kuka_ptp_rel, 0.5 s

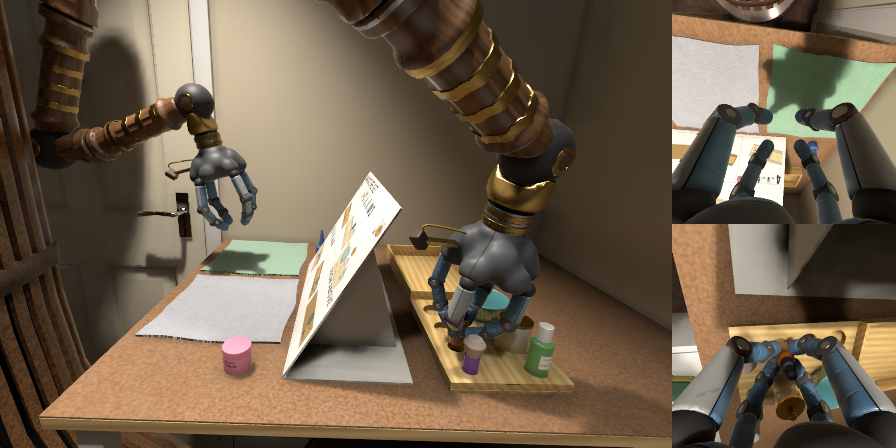R joints 31 68 -106 48 97 -63 -22, 792 -258 64, -6 22 -97, 80 60 8, 20, tips 0 -19 179, 21 0 178, 0 20 178, -19 0 178. L joints -13 -25 -7 137 -8 -97 -31, 393 140 138, 28 -1 -96, -64 74 -19, 52, tips 0 36 179, 36 0 179, 0 -36 179, -35 0 179. Torso joints 663. Base. Camera 505 -675 349, 17 95 -27, 99 -17 4

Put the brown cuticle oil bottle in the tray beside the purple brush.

R: PTP_REL {A1 -0.84, A2 -0.57, A3 -0.36, A4 -0.99, A5 -1.03, A6 0.49, A7 0.48}
R: GRIP(4.1)
L: GRIP(52.2)
